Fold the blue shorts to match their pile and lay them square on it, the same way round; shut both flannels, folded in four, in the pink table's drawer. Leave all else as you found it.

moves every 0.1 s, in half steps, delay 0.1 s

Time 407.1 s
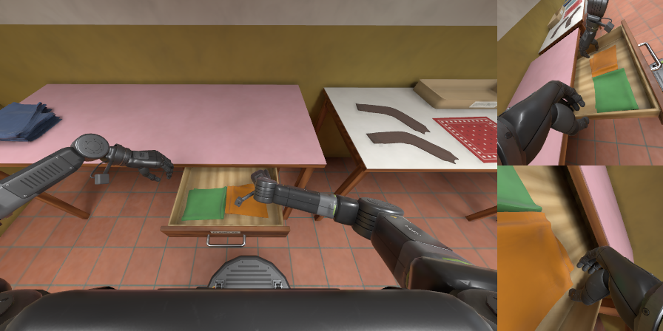C553 R515667345530594515462498592048t515515625i521578626m504578625r488579622l473581610e584609289 L419632335503600502409504459021t515471624i521435625m504435625r487435621l472433609e368573256 E500552

R500500498
R500502498500502500500
R500504498502502500500
R500506498502502500500
R498508498502502500500
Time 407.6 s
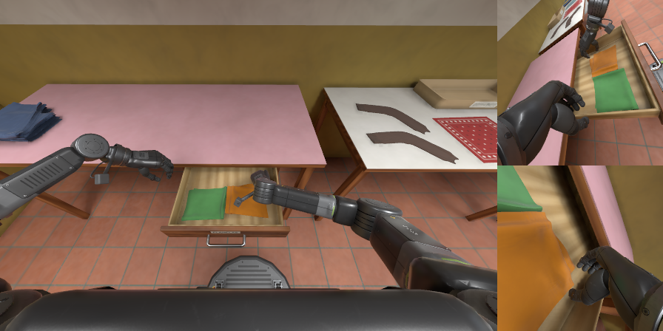C553 R514668345531594515463497593048t515515625i521578626m504578625r488579622l473581610e583610288 L419632335503600502409504459021t515471624i521435625m504435625r487435621l472433609e368573256 E500552

R498510498502504500500
R500510498502504500500
R502510498
R502510500
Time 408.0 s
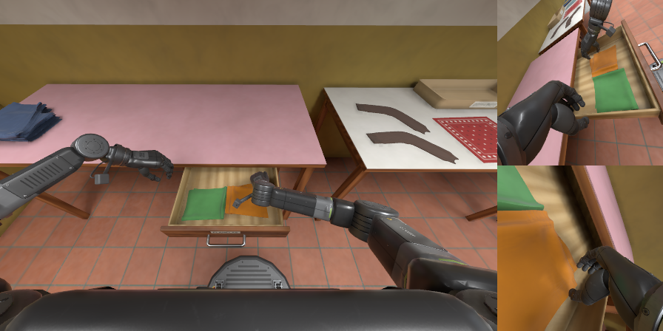C553 R514670345531594515465496594048t515515625i521578626m504578625r488579622l473581610e581611288 L419632335503600502409504459021t515471624i521435625m504435625r487435621l472433609e368573256 E500552

R500510500
R500506498
R502504498
hold
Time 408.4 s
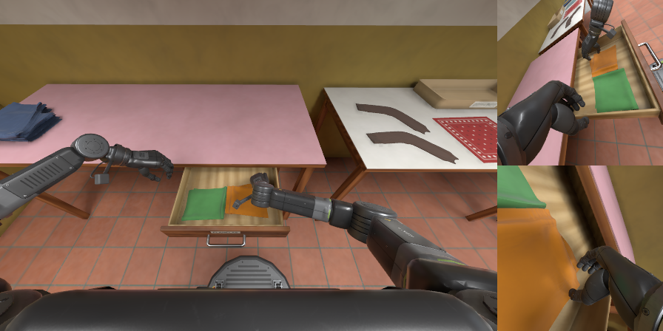C553 R514672345531594515465496593048t515515625i521578626m504578625r488579622l473581610e581612287 L419632335503600502409504459021t515471624i521435625m504435625r487435621l472433609e368573256 E500552

hold
hold
R502500500
R502506500
R502510500
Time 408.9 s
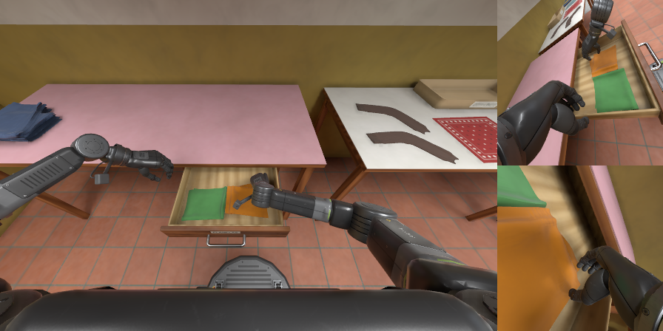C553 R514672345531594515465496594048t515515625i521578626m504578625r488579622l473581610e581612287 L419632335503600502409504459021t515471624i521435625m504435625r487435621l472433609e368573256 E500552

R504512500
R506512500
R506510500t502501500
R506508500
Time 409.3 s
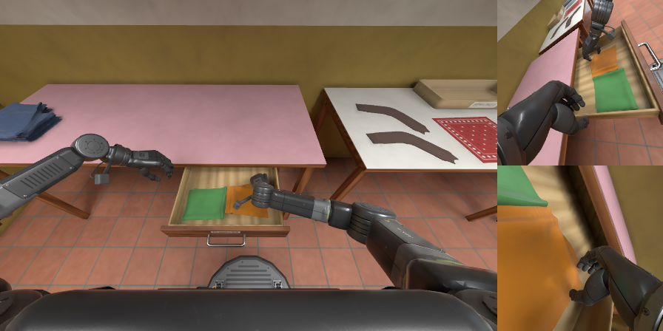C553 R514673346531594515465496594048t513515624i521578625m504578625r488579622l473581610e581612287 L419632335503600502409504459021t515471624i521435625m504435625r487435621l472433609e368573256 E500552

Rt503501500i501501500
R504506500t504501500
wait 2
Rt504501500
hold
Rt505502500i500502500
hold
Rt503504500i500498500m500497500r500497500l500499500
R504506500t502509500i500491500m500492500r500491500l500493500
R506506504500498500500t501512500i500488500m500488500r500487500l500489500
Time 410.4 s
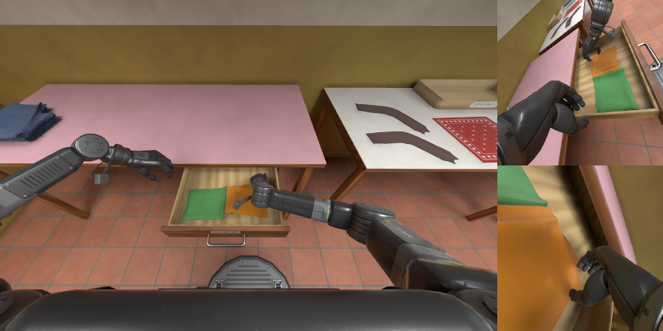C553 R514673346531594515465496593044t514517624i521576625m504575625r488575622l473578610e580612287 L419632335503600502409504459021t515471624i521435625m504435625r487435621l472433609e368573256 E500552

R506506504500496500500t501512500i500488500m500488500r500487499l500490500
R508506504500496500500t501511500m500495500r500494499l500490500
R508506502498496500500t501503500i500494500m500495500r500496500l500495500
R508506502498496500500t501503500i500495500l500496500
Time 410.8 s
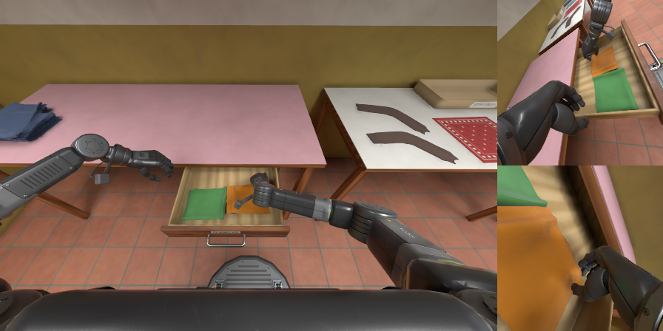C553 R514673347530594517462496592021t514528624i521565626m504563625r488563622l473565610e582611287 L419632335503600502409504459021t515471624i521435625m504435625r487435621l472433609e369573256 E500552

R508506504498496500500t501505499i500496499m500498500r500496500l500496500
R508506504498496498500t502520494i500489497m500495498r500495500l500495500
R508506504498496498500t504530488i500484494m500492497l500496500
R506506502498496500500t503522491i500488496m500494497r500497500l500497500
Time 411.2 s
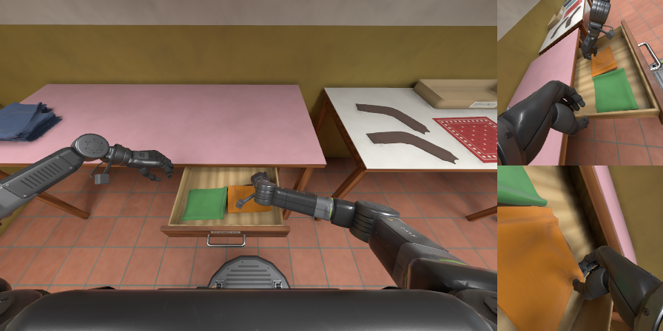C553 R515673348530594517459497591001t516542621i521557624m504558624r488558622l472560610e582611288 L419632335503600502409504459021t515471624i521435625m504435625r487435621l472433609e368573256 E500552

R506504502498496500500t501511496i500493498m500496499r500498500l500497500
R506506504498496500500t501506498i500495499m500498500r500498500
Rt500503499i500496499r500498500
Rt500501500i500498500r500498500l500498500
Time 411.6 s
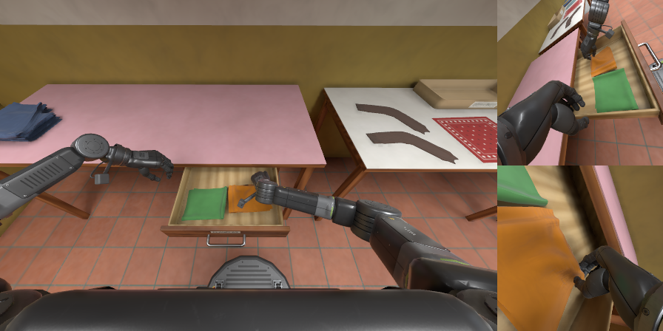C553 R515673349529594517457497590002t516540622i521556624m504558625r488556622l472558610e583610288 L419631335503600502409504459021t515471624i521435625m504435625r487435621l472433609e368573256 E500552

R506506500500500498500t500499501i500499500m500499500r500498500
Rt500498501i500501500
Rt500498501i500501501
Rt500498501i500502501
Rt500497501m500501500
Rl500499500
Rr500499500
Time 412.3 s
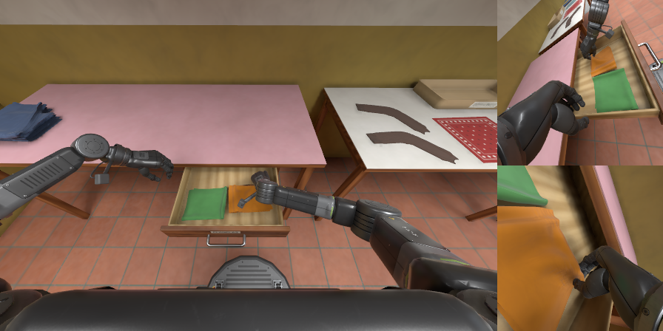C553 R515673349530594518457497590006t515536623i521556624m504559625r488553622l472555610e583610288 L419632335503600502409504459021t515471624i521435625m504435625r487435621l472433609e369573256 E500552

hold
Rm500499500
R502498500500500500500
R504498498i500503501
R506494500t500498500
R504488502t500499501
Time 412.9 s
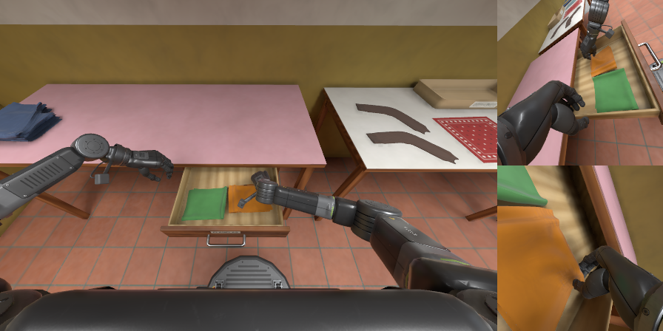C553 R515673348530594518457497590008t515535624i521558625m504558625r488553622l472555610e583610288 L419632335503600502409504459021t515471624i521435625m504435625r487435621l472433609e368573256 E500552

R502478504
R502472504
R502468502
R500466500i500499500
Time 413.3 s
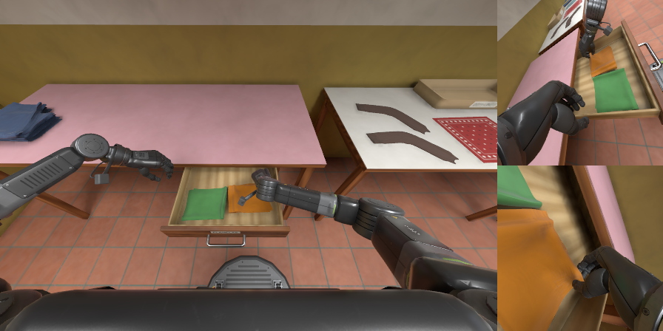C553 R516668349530594518457497590009t515535625i521558625m504558625r488553622l472555610e584609289 L419632335503600502409504459021t515471624i521435625m504435625r487435621l472433609e368573256 E500552

R500472500498500500500l500499500
R502484500r500499500
hold
Rt500497500i500504501m500504501r500508500l500508500
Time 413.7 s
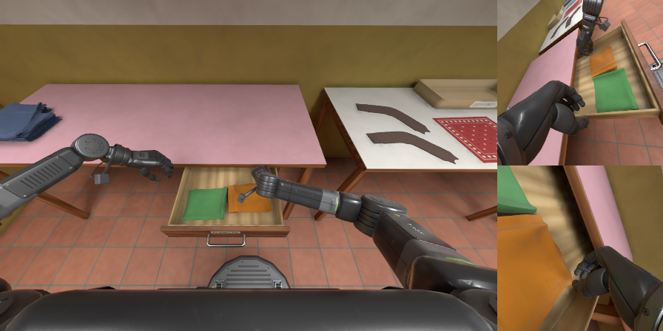C553 R516665349530594517457498590008t515535625i521558625m504558625r488552622l472554610e585607290 L419632335503600502409504459021t515471624i521435625m504435625r487435621l472433609e368573255 E500552

Rr500508499
Rt500498500i500503500r500508500l500508499
Rm500501500
Rl500502500
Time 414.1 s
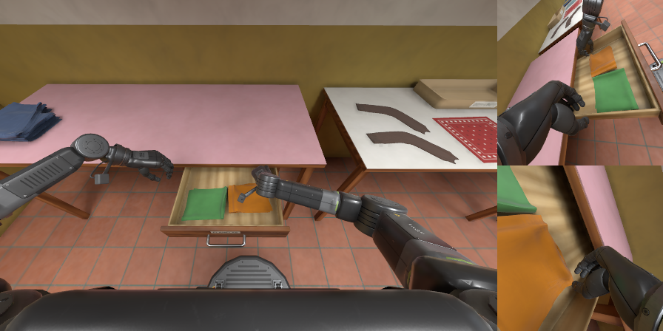C553 R516665349530594517457498590015t515532625i521561625m504562626r488562622l472564609e585607290 L419632335503600502409504459021t515471624i521435625m504435625r487435621l472433609e368573255 E500552

R502490498
R502478494502502502500
R504464490502506504500
R505452484504508506500
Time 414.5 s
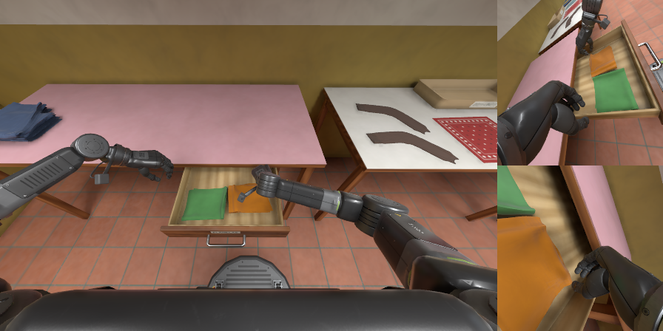C553 R516660348529594517459496591015t515532625i521561625m504562625r488562622l472564609e586607290 L419632335503600502409504459021t515471624i521435625m504435625r487435621l472433609e368573255 E500552

R507444478504510508500
R507444472504510510500
R510452465509512512500
R512462459511512514500e527502479
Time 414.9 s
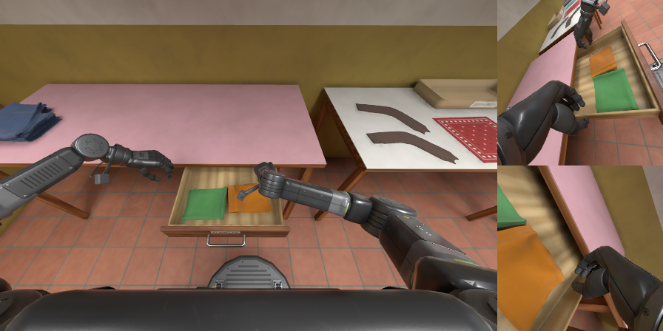C553 R517650342523595520466489594015t515532625i521561625m504562625r488562622l472564609e590607287 L419632335503600502409504459021t515471624i521435625m504435625r487435621l472433609e368573255 E500552

R516470453513512513500
R518474449515510513500
R521478443515510513500
R525480437515510513500
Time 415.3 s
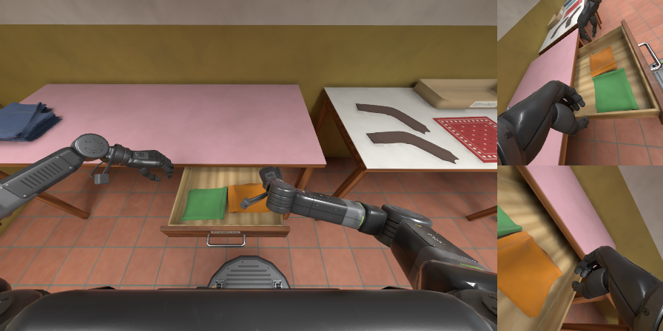C553 R521644332515595527475477594015t515532625i521561625m504562625r488562622l472564609e597608280 L419631335503600502409504459021t515471624i521435625m504435625r487435621l472433609e368573256 E500552

R527482431515512515500
R528486425515512515500e537504442
R531490426513510513500
R529494431511508512500
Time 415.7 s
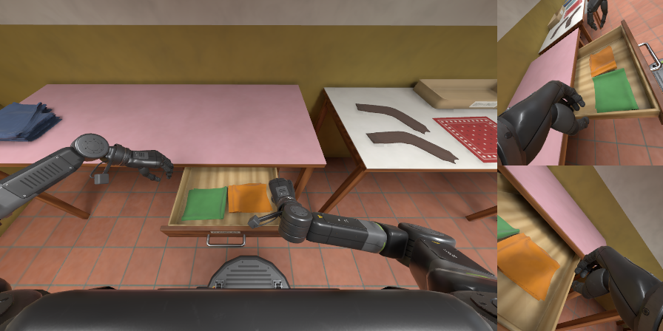C553 R527642319507593535485466593015t515532625i521561625m504562625r488562622l472564609e605609269 L419632335503600502409504459021t515471624i521435625m504435625r487435621l472433609e368573256 E500552

R523496445508506510500
R518498459506506506500
R513500475
hold
